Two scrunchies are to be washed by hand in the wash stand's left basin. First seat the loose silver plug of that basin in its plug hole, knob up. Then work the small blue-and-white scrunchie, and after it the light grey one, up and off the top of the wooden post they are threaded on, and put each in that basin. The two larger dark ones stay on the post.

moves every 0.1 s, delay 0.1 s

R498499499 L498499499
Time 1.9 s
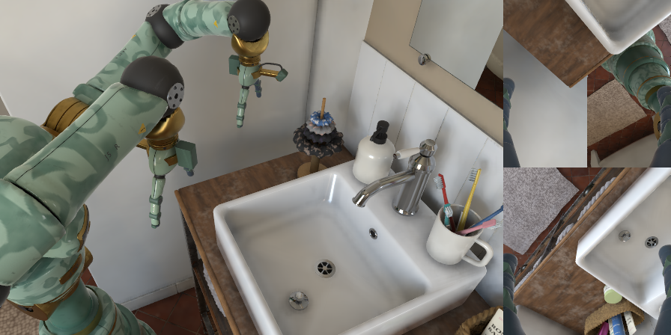C544 R468607349500600500538500593083t500451596i500549597e431577299 L494618413500600500463500407083t500550596i500451597e452598454

L499500499
L501503497501499498500
L505508493503498496500
L510513488505497494500e510500493
L514519483506496491500e514503491
L516524479506497488500e516505490
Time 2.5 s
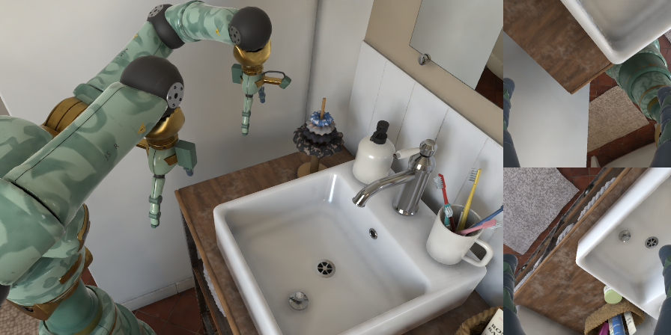C544 R468607349500600500538500593083t500451596i500549597e431577299 L497621410505600504465505406083t500550596i500451597e454597452

L516528474504498486500e517507489
L515531469501500485500e519509487
L512534464499502486500e520511486
L508534461496504486500e520515486
L503533459493506487500e519519486
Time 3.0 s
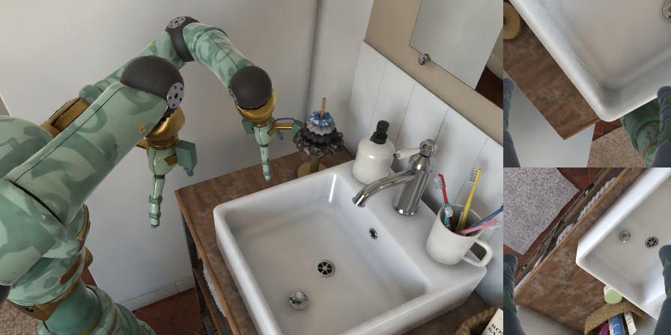C544 R468607349500600500538500593083t500451596i500549597e431577299 L506637396528595509470518406083t500550596i500451597e463602446

L497531459490506490500e516520489
L492528461488507492500e513519490
L490523466488506494500e510520493
L489517472490505496500e508516494
L490511479492504498500e506512494
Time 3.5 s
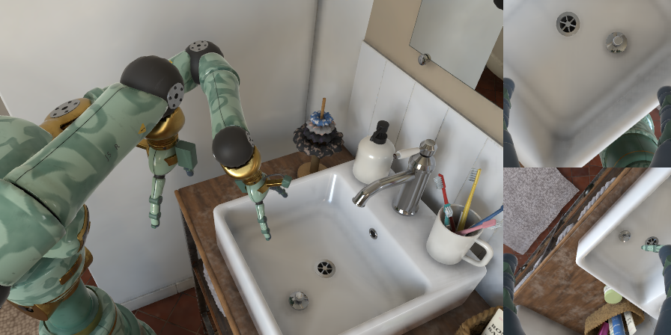C544 R468607349500600500538500593083t500451596i500549597e431577299 L505653375545589489463507407083t500550596i500451597e470612441

L492506487495503499500e503508498
L495503494
L498500498
hold
hold
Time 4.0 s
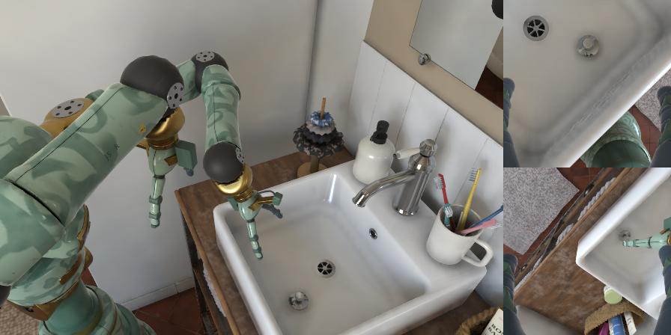C544 R468607349500600500538500593083t500450596i500549597e431577299 L502657368545587480459500409083t500550596i500451597e472615439

hold
hold
L498498499
L497498499
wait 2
L503508498t500498500i500504500
L509519495t500488500i500512500
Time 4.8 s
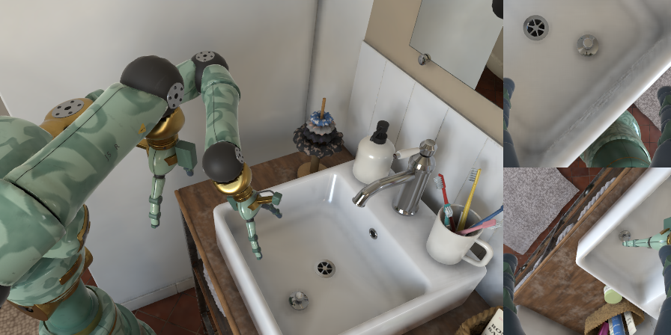C544 R468607349500600500538500593083t500451596i500549597e431577299 L502656368545587480459500409083t500550596i500451597e472615439

L513529493499500500500t500488500i500512500
L516534492t500489500i500511500
L517537491t500493500i500511500
L517537490t500494500i500511500
L517536491t500495500i500505500
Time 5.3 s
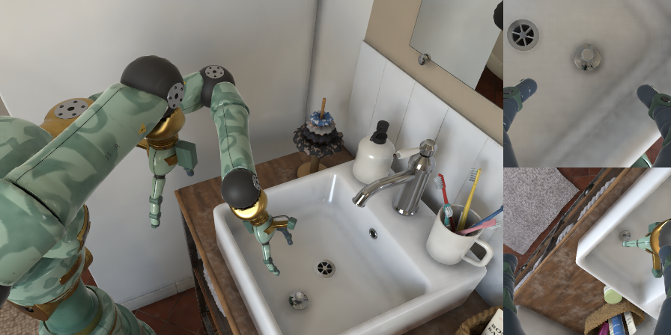C544 R468607349500600500538500593083t500450596i500549597e431577299 L510672365545587479459499409059t500536597i500466597e475622434

L516533492t500495500i500504500e508514481
L512526493t500494500i500503500e506510485
L508518495t500501500i500507499e504507489
L503509497t500500499i500502500
Lt500498500
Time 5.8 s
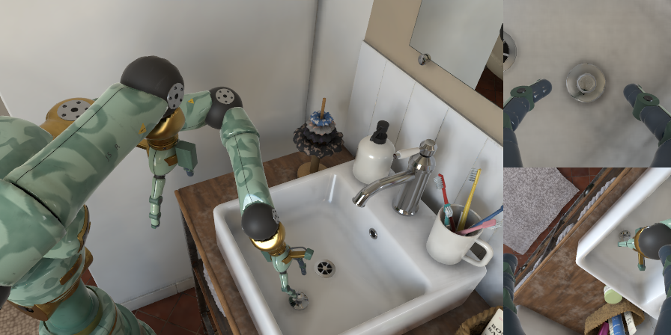C544 R468607349500600500538500593083t500450596i500549597e431577299 L518688361545587479459499409043t500528597i500474597e479628426

Li500505499
Lt500497500i500499500
L499500500t500495500i500502500
L499506500t500495499i500506499
L498512500t500497500i500501500
L498516499t500496499i500506499
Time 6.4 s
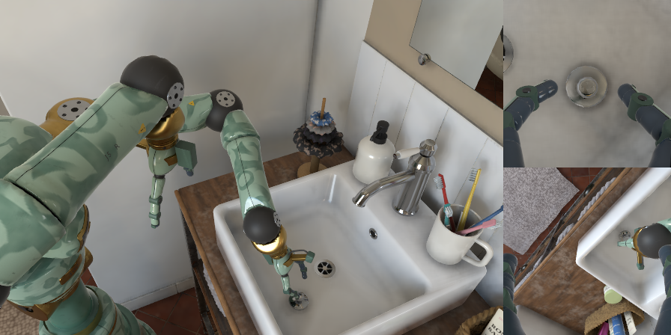C544 R468607349500600500538500593083t500451596i500549597e431577299 L518690361545587479459499409034t500523596i500478597e479629425

L499518499501500499500t500500501i500498500
L499516499
L498511499t500501500
L498506500i500498501
hold
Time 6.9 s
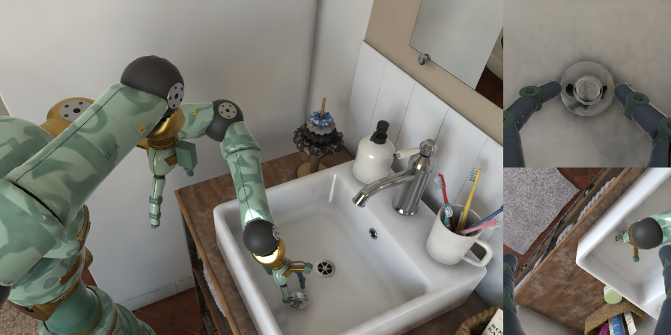C544 R468607349500600500538500593083t500451596i500549597e431577299 L518698360546586480459501409032t500522597i500479596e479634423

hold
Lt500495500i500505500
hold
Li500506500
Lt500495500i500506500
Li500505500
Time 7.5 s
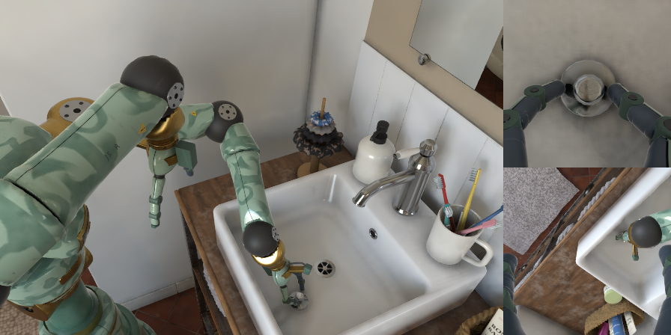C544 R468607349500600500538500593083t500451596i500549597e431577299 L518699361546586480459500409024t500517596i500482597e479634423

Lt500496500i500506500
Lt500495500i500506500
Lt500498500i500504499
Lt500494498i500510496
Lt500490495i500516492
L499498499t500489495i500517492
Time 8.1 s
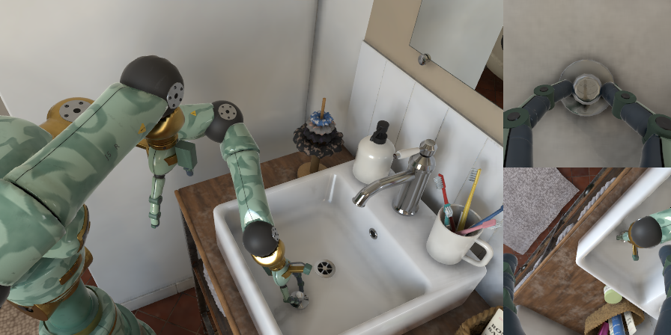C544 R468607349500600500538500593083t500451596i500549597e431577299 L518699361546586480459500409016t500514597i500487597e479634423

L499494499t500487495i500517492
L498490499
L498489500t500488495
L499491500
hold
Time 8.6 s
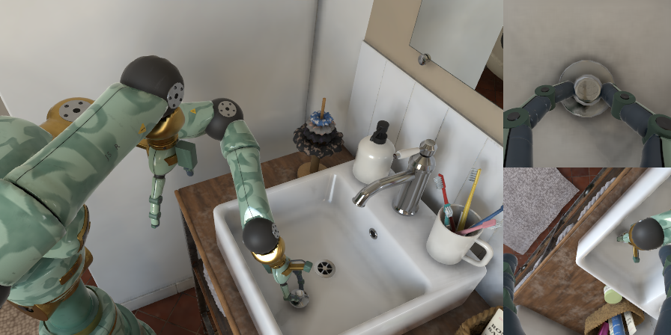C544 R468607349500600500538500593083t500450596i500549597e431577299 L518696361546586480459500409014t500513596i500488597e479632424

hold
hold
L504498506
L511499514
L518499523500500500500
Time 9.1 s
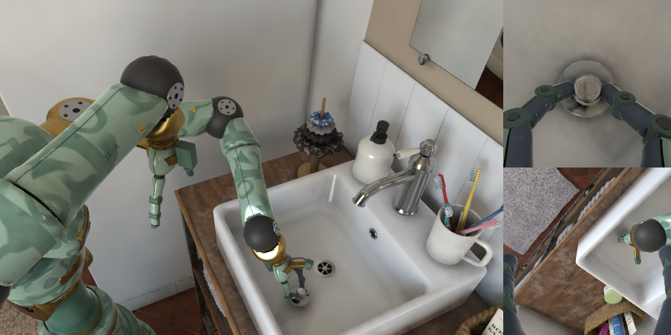C544 R468607349500600500538500593083t500451596i500549597e431577299 L519695361546586480459500409014t500513596i500488597e479632424

L522499528
L523499530
L522500528
L518502523500500500500e500497501
L512504516
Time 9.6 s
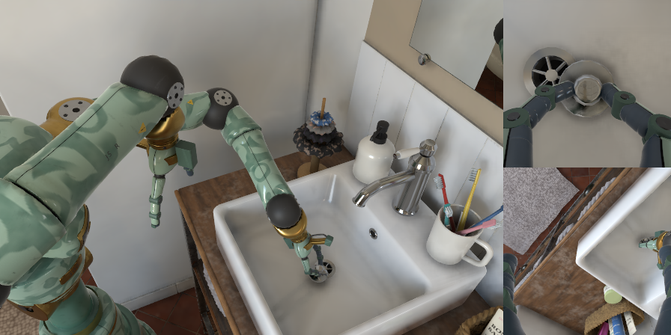C544 R468607349500600500538500593083t500451596i500549597e431577299 L531695375546587480459500409014t500513596i500488597e477631430

L506507508
L501509503t500491496i500513495
L499506501t500497499i500504499
Lt500501500i500499500
Lt500503500i500497500
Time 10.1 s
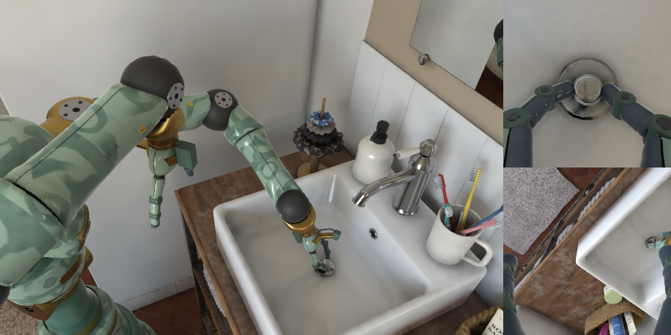C544 R468607349500600500538500593083t500450596i500549597e431577299 L535699380546587479459500409015t500514596i500488597e477631429

Lt500505500i500495500
Lt500509500i500490500
Lt500507500i500492500
Lt500504500i500495500
hold
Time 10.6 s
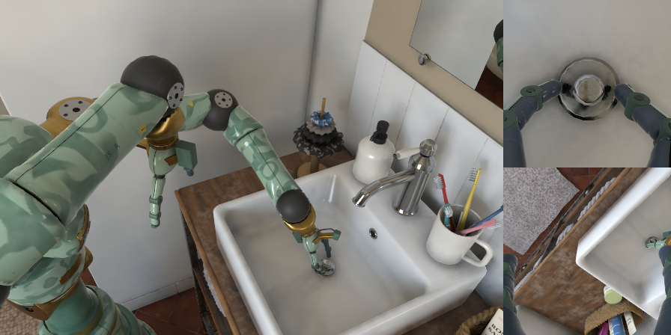C544 R468607349500600500538500593083t500450596i500549597e431577299 L535699380546587479459500409033t500523596i500479597e477631429

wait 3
L498488500t500511500i500488500
L497476503500498499500t500517500i500483500
L494466512500494496500
L492461521500489494500
L490459527500487492500
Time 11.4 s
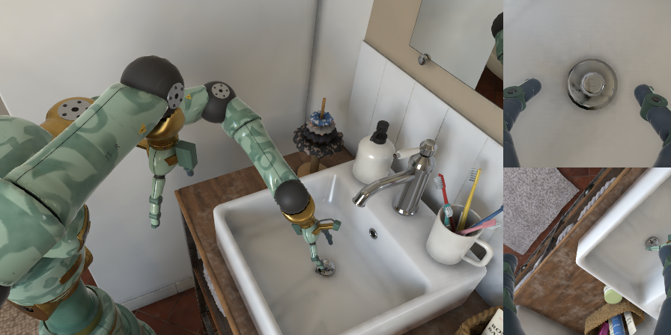C544 R468607349500600500538500593083t500451596i500549597e431577299 L534691383548585481463501407062t500537597i500464597e475628434

L489459531500486491500
L488462535501485491500
L489465539501485491500
L489469542500486491500
L489472544500486492500
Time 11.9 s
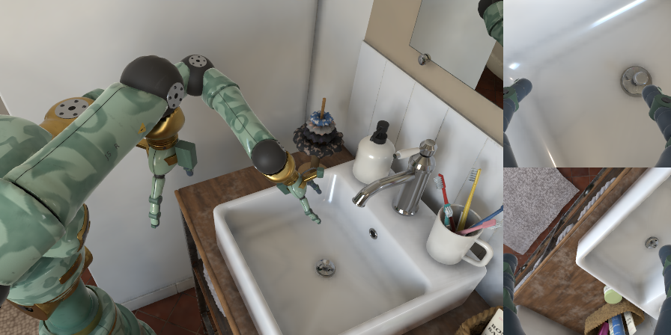C544 R468607349500600500538500593083t500451596i500549597e431577299 L530670401564577496488505401068t500540596i500461597e463622450

L489475546500486492500
L489477546500486492500
L489479547501487492500
L489479547501487492500
L490479547500486492500e471504511
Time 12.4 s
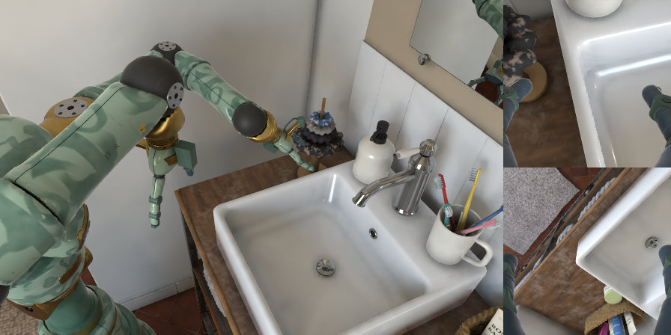C544 R468607349500600500538500593083t500451596i500549597e431577299 L525657426574566514514505401068t500540596i500461597e446621462

L493481547500486491500e475505508
L503490543501487492500e487503503
L512500536501489493500e500501499
L515506523500492495500
L513507512500495497500
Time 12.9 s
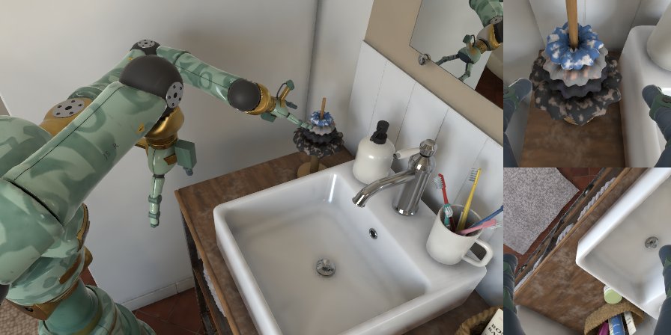C544 R468607349500600500538500593083t500450596i500549597e431577299 L525651450577555532538501407068t500540596i500461597e436623465

L507504504
L501501501
hold
hold
L504503502t500498500i500501500
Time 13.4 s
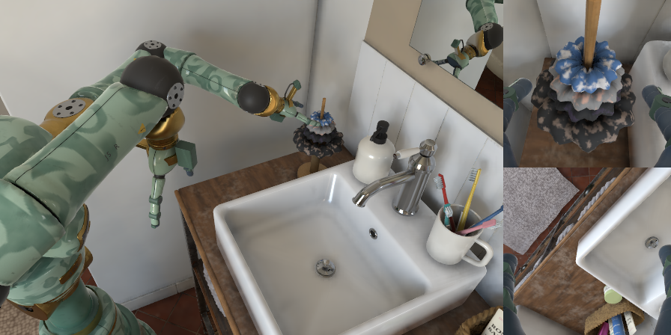C544 R468607349500600500538500593083t500450596i500549597e431577299 L529653453577553536542500409068t500540596i500461597e439623465

L509506504t500493501i500509501
L512509506t500498500i500501500
L513510507t500495500i500507500
L511508506t500502499i500498499
L507505504
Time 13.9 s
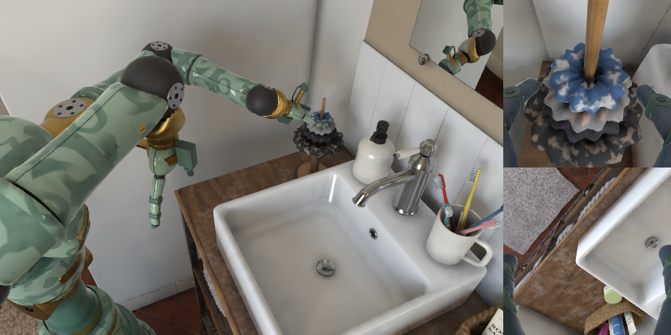C544 R468607349500600500538500593083t500450596i500549597e431577299 L535657456577553536542500409059t500536597i500465597e443622463

L503502502
Lt500501500i500498500
hold
Lt500493500i500507500
Lt500487500i500512500
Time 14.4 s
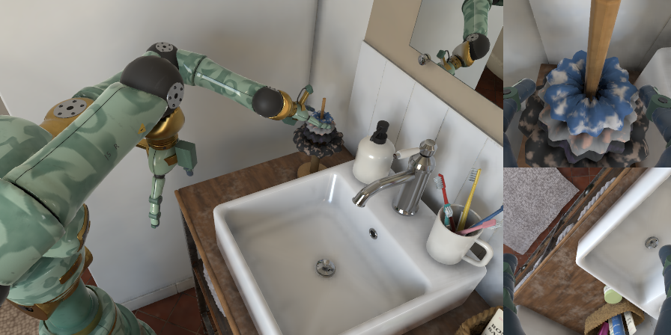C544 R468607349500600500538500593083t500450596i500549597e431577299 L537659457577553536542500409063t500537596i500464597e445622462

Li500512500
Li500512500
Lt500505500i500503500
Lt500501500i500509499
L498497499t500495500i500511498
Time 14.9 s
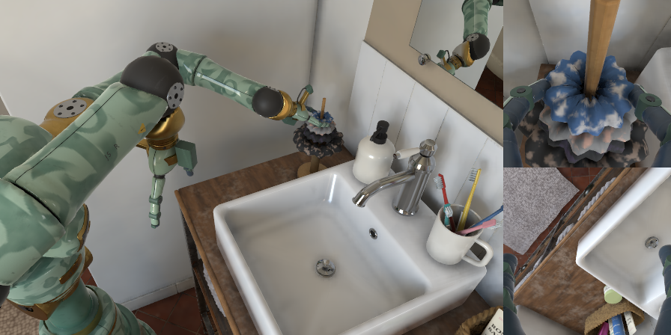C544 R468607349500600500538500593083t500450596i500549597e431577299 L537659457577553536542500409046t500531597i500474597e445622462

L499491499t500494500i500511498
L499483499t500489499i500513498
L498475499t500489499
L498469500t500489499i500512498
L498468500i500513497
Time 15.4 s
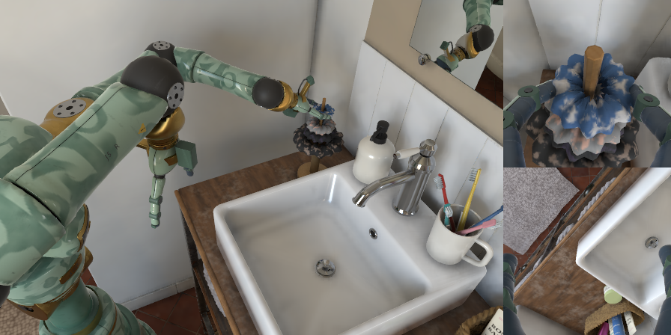C544 R468607349500600500538500593083t500450596i500549597e431577299 L537651457577553536542500409039t500528597i500478597e444622462

L499470499
L499476499
L499483499
L498491499
L498496499
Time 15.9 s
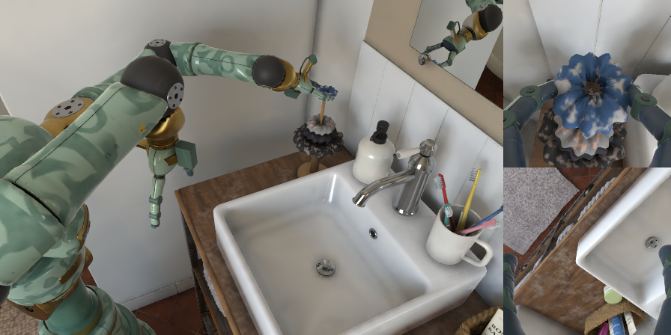C544 R468607349500600500538500593083t500450596i500549597e431577299 L537639457577553536542500409037t500527597i500480596e444621462

hold
hold
L497499489500501501500
L495500476499503503500
L493503464498505505500
L492508455498507507500
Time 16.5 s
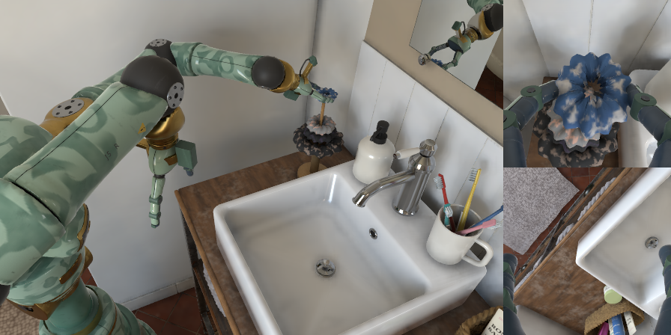C544 R468607349500600500538500593083t500450596i500549597e431577299 L536639452576555534540501408036t500527597i500480596e445621462

L491514452498508508500
L491521452498508508500
L492527455498508508500
L492531457498508507500
L492533459498508507500
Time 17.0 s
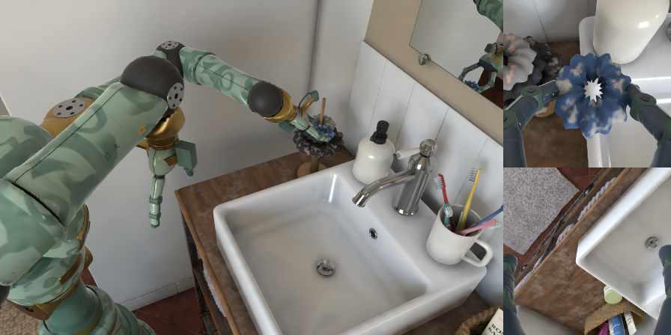C544 R468607349500600500538500593083t500450596i500549597e431577299 L532649428572566521527502404035t500527597i500480596e452620458

L493535460498508508500e521501486
L494538462498507508500e522500484
L496540466498507507500
L499543472498506506500
L501547478498505505500
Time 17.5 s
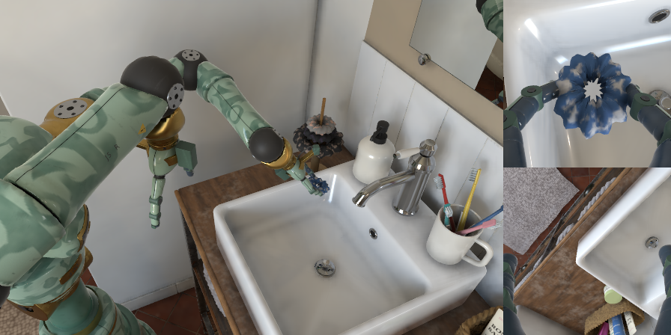C544 R468607349500600500538500593083t500450596i500549597e431577299 L530669408564576509513501401035t500527597i500480596e462622451

L504548487499504504500
L507546495499503503500
L506539499
L503531500500501500500
L501523500500501500500
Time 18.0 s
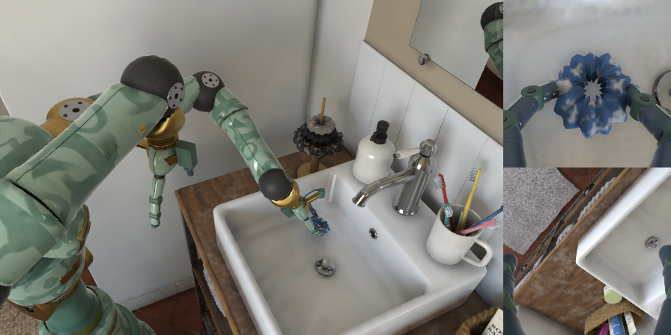C544 R468607349500600500538500593083t500450596i500549597e431577299 L533694402559581504507500400035t500527597i500480596e470629442

L500516500t500494499i500508499
L499508500t500498500i500503500
Lt500501500i500499500
Lt500504500i500497500
Lt500505500i500495500
